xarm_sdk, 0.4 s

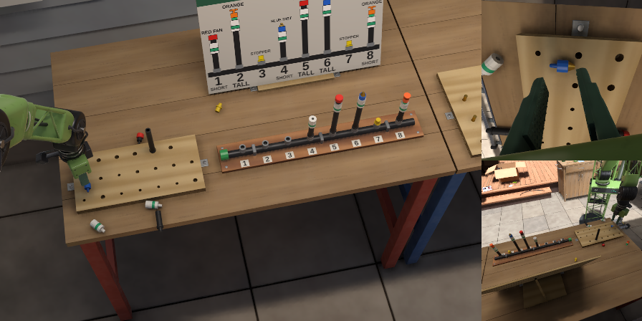R 792 112 77, -4 0 -100, 67 74 -3, 34. Base. Camera 92 -615 1736, 47 18 -87, 33 -94 -1
arm.set_servo_cartesian([791.9, 112.2, 76.9, -178.3, -1.8, 138.1])
arm.set_gripper_position(277)
base.move(0.0, 0.0, 0.0)

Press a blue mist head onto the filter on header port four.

arm.set_servo_cartesian([792.3, 111.9, 73.0, -176.9, -5.7, 163.0])
base.move(0.0, -0.1, 0.0)
